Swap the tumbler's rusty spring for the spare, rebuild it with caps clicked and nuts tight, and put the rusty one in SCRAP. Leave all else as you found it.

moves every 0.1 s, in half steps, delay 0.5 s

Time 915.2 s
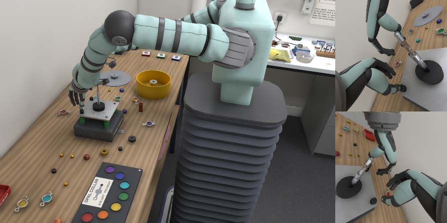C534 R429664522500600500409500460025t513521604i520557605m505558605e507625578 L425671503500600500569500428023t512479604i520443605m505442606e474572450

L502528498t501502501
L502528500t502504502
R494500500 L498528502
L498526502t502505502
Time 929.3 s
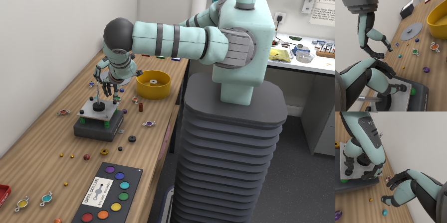C534 R445664542500600500409500460025t513521604i520557605m505558605e520632601 L454671522500600500570500428024t512479605i520443605m505442605e473578449

L500530498t501500500
L500530500
Lt502501501
L496526500
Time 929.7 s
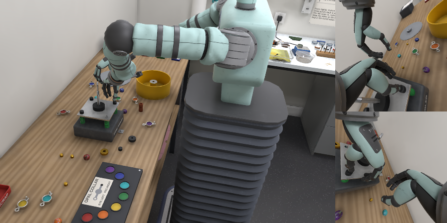C534 R446664542500600500409500460025t513521604i520557605m505558605e520632601 L454672523500600500570500428024t512479604i520443605m505442605e473579450

L498512498t503500502
L500496498
L500480500
L502464500t502500501
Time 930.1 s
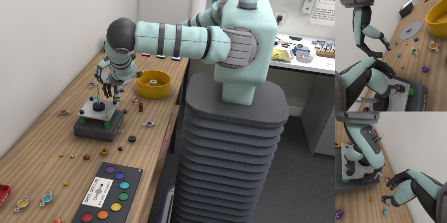C534 R446664542500600500409500460025t513521604i520557605m505558605e520632600 L455673523501600499570499428024t511479603i520443605m505442605e473579452

L506456498t499500500
L508462499
L504478498t499500499
hold
